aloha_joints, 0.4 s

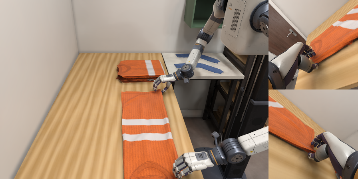R joints 0 43 -61 101 -51 -51 102, 412 -198 827, 41 0 -91, 91 0 41, 32, tips 15 23 125, 21 70 125, 4 70 126, -12 71 122, -28 73 109. L joints -29 38 -1 89 41 1 -4, 400 430 826, 41 0 -91, -91 0 -41, 32, tips 15 -23 125, 21 -70 125, 4 -71 125, -12 -71 122, -28 -72 109. Torso joints 881. Base. Camera 615 990 1570, -3 -85 -52, -100 3 1
[-0.507, 0.658, -0.013, 1.555, 0.719, 0.025, -0.062, 0.34, 0.015, -0.023, 0.125, 0.021, -0.070, 0.125, 0.004, -0.071, 0.125, -0.012, -0.071, 0.122, -0.028, -0.072, 0.109, 0.004, 0.748, -1.060, 1.761, -0.892, -0.886, 1.772, 0.33, 0.015, 0.023, 0.125, 0.021, 0.070, 0.125, 0.004, 0.070, 0.126, -0.012, 0.071, 0.122, -0.028, 0.073, 0.109, 0.881, 0.000, 0.000, 0.000]

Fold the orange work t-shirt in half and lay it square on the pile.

[-0.517, 0.653, 0.002, 1.571, 0.716, 0.001, -0.065, 0.37, 0.015, -0.020, 0.124, 0.021, -0.074, 0.125, 0.004, -0.074, 0.125, -0.012, -0.075, 0.122, -0.028, -0.076, 0.109, 0.000, 0.756, -1.059, 1.776, -0.877, -0.887, 1.765, 0.36, 0.015, 0.020, 0.125, 0.021, 0.074, 0.125, 0.004, 0.074, 0.126, -0.012, 0.075, 0.122, -0.028, 0.077, 0.109, 0.881, 0.000, 0.000, 0.000]
